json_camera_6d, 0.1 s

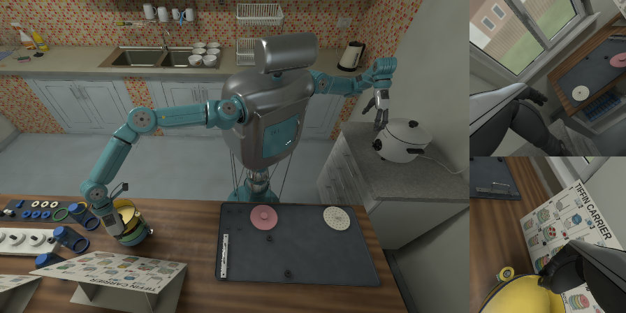R -441 283 834, -14 44 88, 38 85 -36, 0, tips 15 38 124, 21 49 125, 4 53 125. L 605 -162 938, 1 67 74, -6 -74 67, 96, tips 15 12 123, 21 -106 124, 4 -106 125. Base. Camera 991, 0 -67 -74
{"right": {"position": [-0.441, 0.283, 0.834], "rotation": [0.913, -0.285, 0.293, 0.382, 0.849, -0.364], "gripper": 0.000, "thumb": [0.015, 0.038, 0.124], "index": [0.021, 0.049, 0.125], "middle": [0.004, 0.053, 0.125]}, "left": {"position": [0.605, -0.162, 0.938], "rotation": [-0.998, 0.048, -0.036, -0.060, -0.742, 0.668], "gripper": 0.096, "thumb": [0.015, 0.012, 0.123], "index": [0.021, -0.106, 0.124], "middle": [0.004, -0.106, 0.125]}, "base": [0.000, 0.000, 0.000]}

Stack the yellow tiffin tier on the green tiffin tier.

{"right": {"position": [-0.441, 0.295, 0.849], "rotation": [0.913, -0.286, 0.293, 0.381, 0.853, -0.356], "gripper": 0.000, "thumb": [0.021, 0.059, 0.116], "index": [0.020, 0.041, 0.121], "middle": [0.004, 0.049, 0.123]}, "left": {"position": [0.605, -0.162, 0.938], "rotation": [-0.998, 0.048, -0.036, -0.060, -0.742, 0.668], "gripper": 0.096, "thumb": [0.015, 0.012, 0.123], "index": [0.021, -0.106, 0.124], "middle": [0.004, -0.106, 0.125]}, "base": [0.000, 0.000, 0.000]}
